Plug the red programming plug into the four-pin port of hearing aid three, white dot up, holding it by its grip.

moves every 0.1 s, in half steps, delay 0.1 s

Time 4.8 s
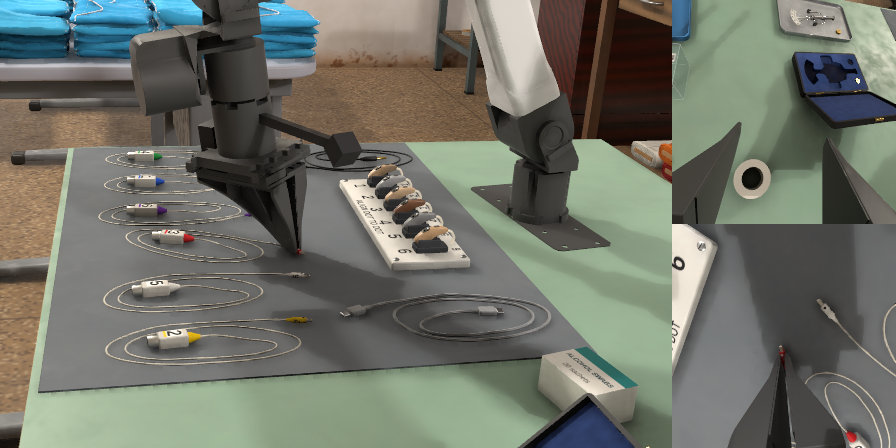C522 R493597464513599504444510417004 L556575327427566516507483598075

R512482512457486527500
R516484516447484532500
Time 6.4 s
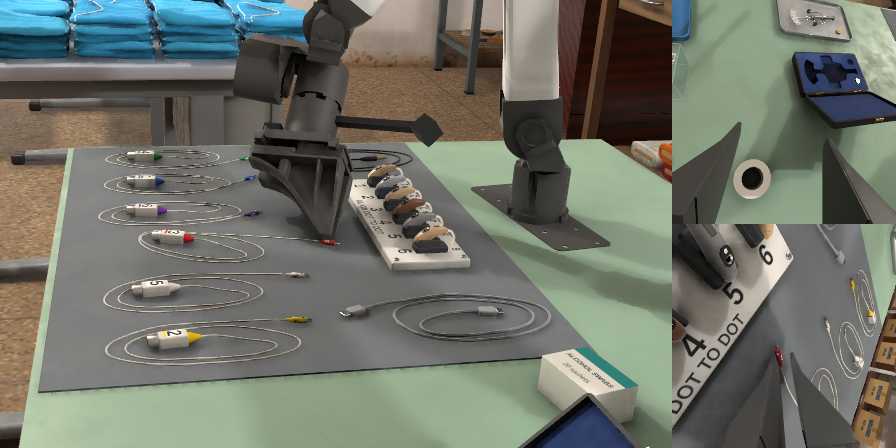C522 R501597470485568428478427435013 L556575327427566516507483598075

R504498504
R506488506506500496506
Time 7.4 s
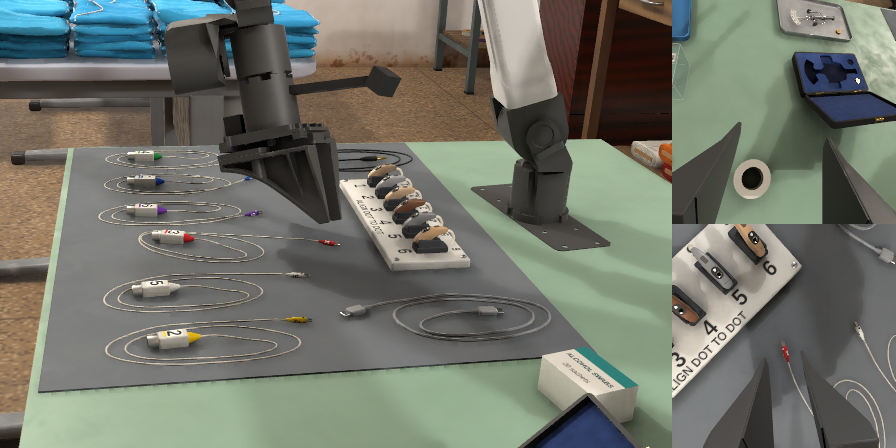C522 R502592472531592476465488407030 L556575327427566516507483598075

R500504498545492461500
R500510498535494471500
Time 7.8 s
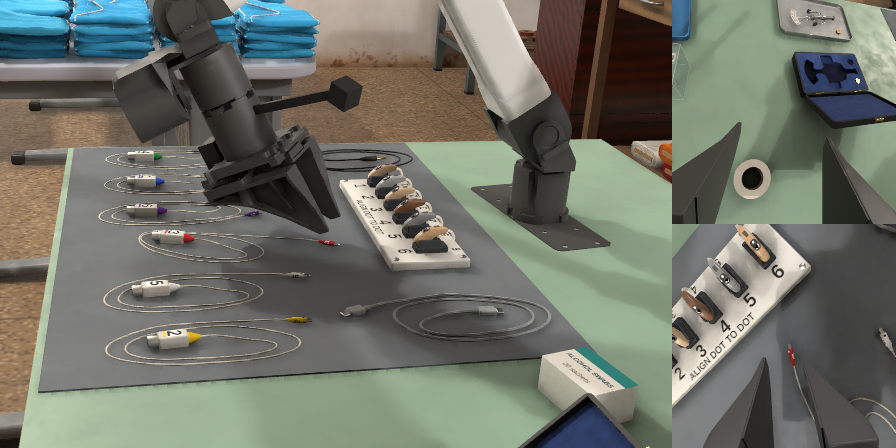C522 R502593471550587500469517407030 L556575327427566516507483598075

R498512498
R498506498
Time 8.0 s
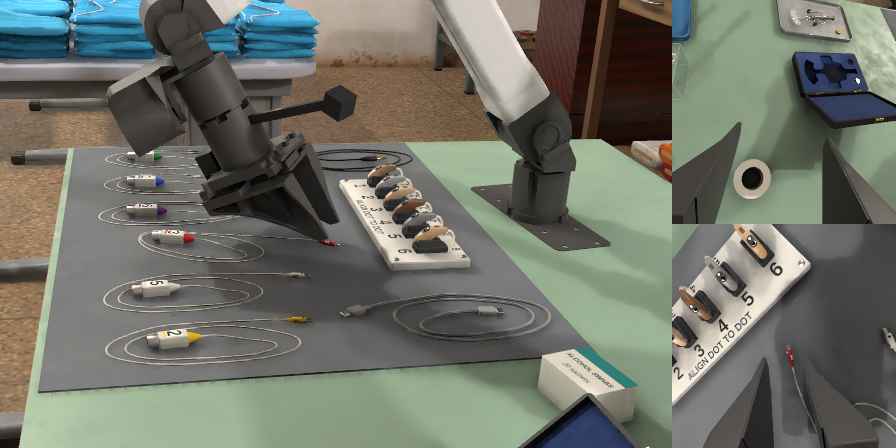C522 R502594471550586500469518407030 L556575327427566516507483598075

hold
hold
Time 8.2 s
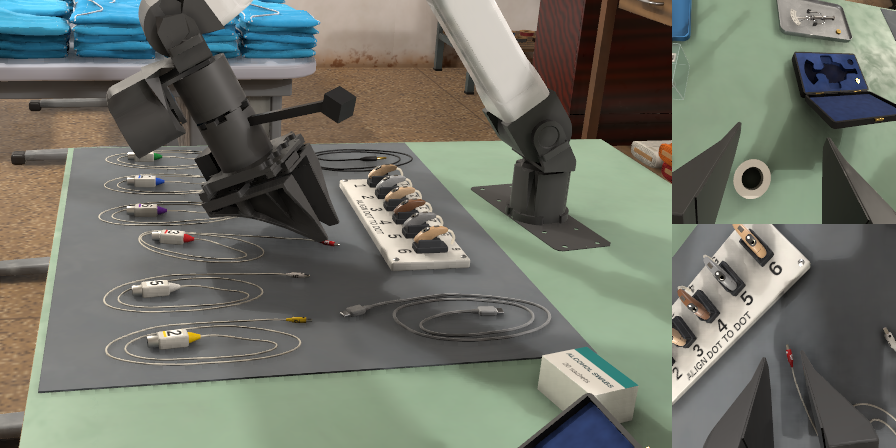C522 R502595471550586500469518407030 L556575327427566516507483598075

hold
hold
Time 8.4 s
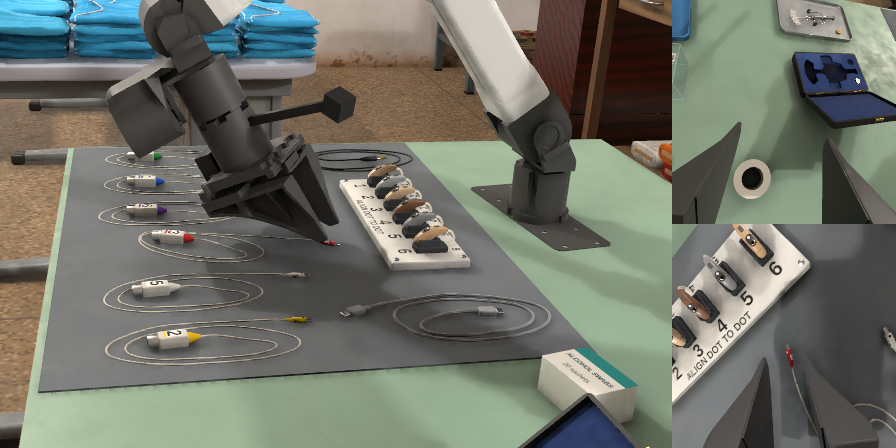C522 R502594471550586500469518407030 L556575327427566516507483598075

hold
hold
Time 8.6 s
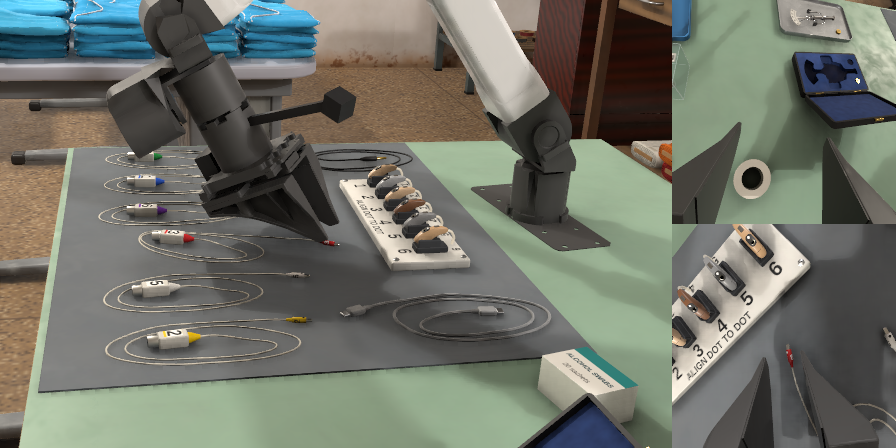C522 R502594471550586500469518407030 L556575327427566516507483598075

hold
hold
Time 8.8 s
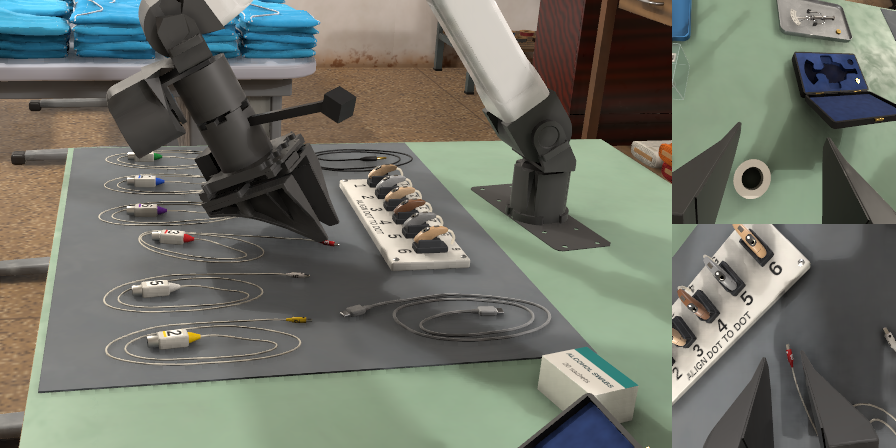C522 R502594471550586500469518407030 L556575327427566516507483598075

hold
hold
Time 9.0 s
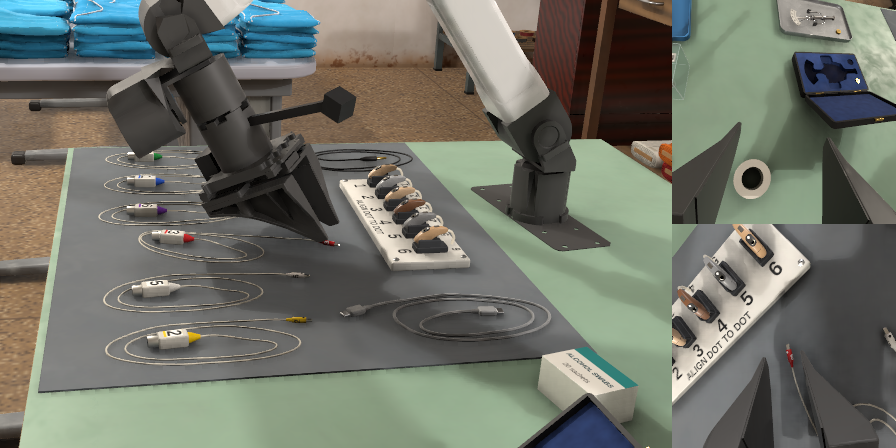C522 R502594471550586500469518407030 L556575327427566516507483598075

hold
hold
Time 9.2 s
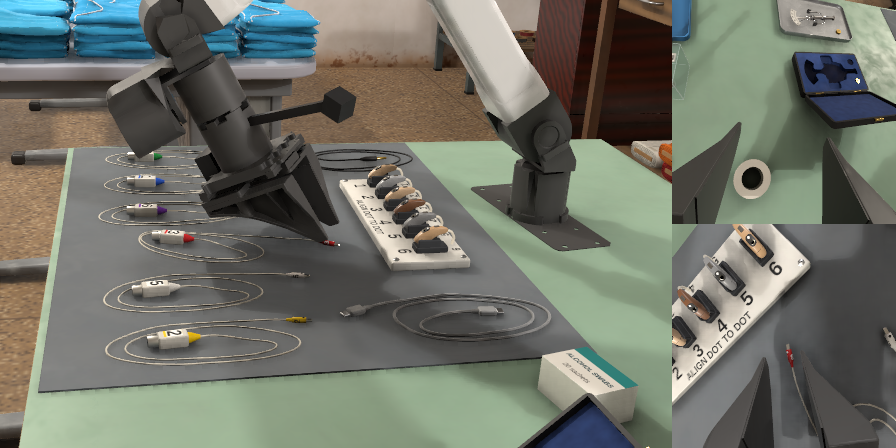C522 R502594471550586500469518407030 L556575327427566516507483598075

hold
R498510494502498500488
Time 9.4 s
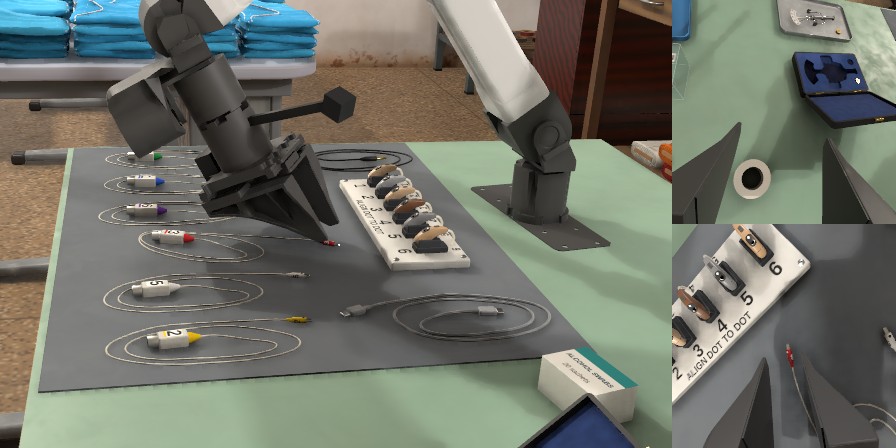C522 R502594471550586500469518407030 L556575327427566516507483598075

R496514490502496500485
R498516492
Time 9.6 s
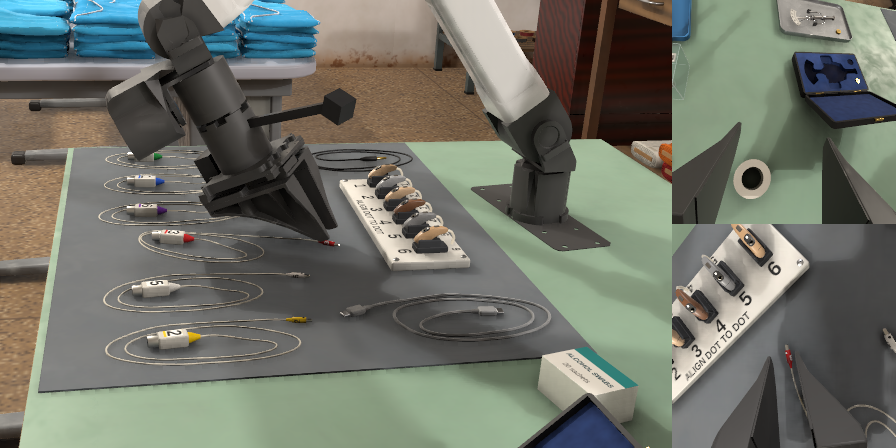C522 R502596470550586501470519406015 L556575327427566516507483598075

R500514498
R500512500
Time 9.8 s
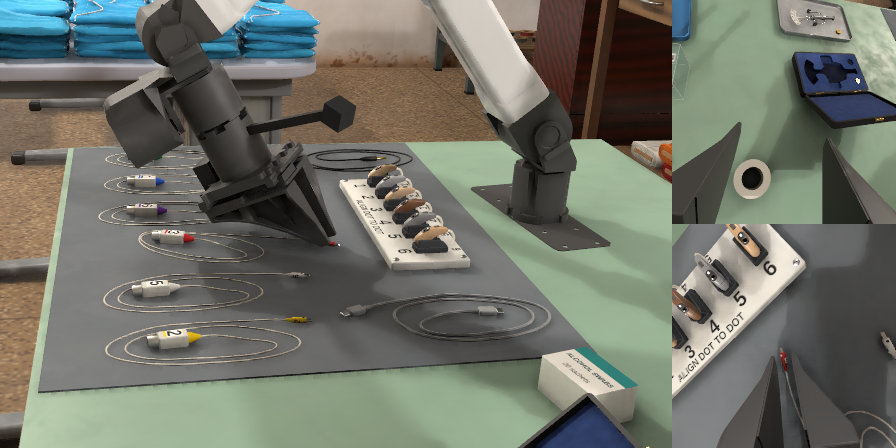C522 R502596470550586501471518406015 L556575327427566516507483598075

R502514498502498500495
R502516500
